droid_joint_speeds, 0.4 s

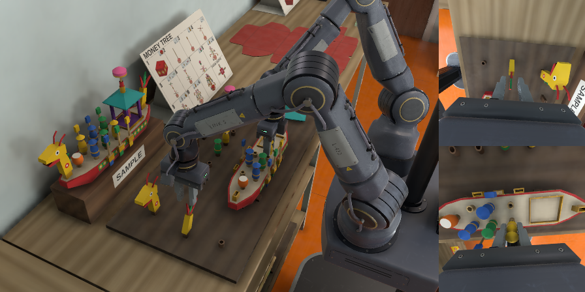R joints -27 38 6 109 -28 48 54, 384 -16 889, 0 0 -100, 0 -100 0, 22. L joints -12 30 -27 92 -8 56 82, 487 302 929, 0 0 -100, 100 -1 0, 25. Torso joints 487. Base. Camera 81 943 1746, 33 -68 -65, -90 -44 0

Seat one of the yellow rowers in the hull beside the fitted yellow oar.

[0.00, 0.03, -0.01, 0.01, -0.02, -0.04, 0.01, 0.82, 0.00, 0.00, 0.00, 0.00, 0.00, 0.00, 0.00, 0.77, 0.000, 0.000, 0.000, 0.000]
